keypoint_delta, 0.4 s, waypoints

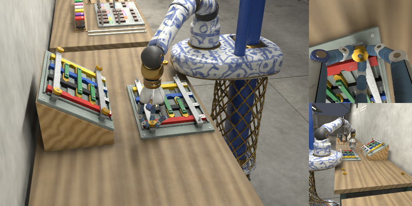R -8 730 1111, 0 100 0, -81 0 59, 22, tips 0 -20 146, 17 10 146, -14 11 146. Base. Camera 784, 0 51 86, 100 0 0

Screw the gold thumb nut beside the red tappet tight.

R502499499496499489505499511t500498500i501501500m499500500 B500500500
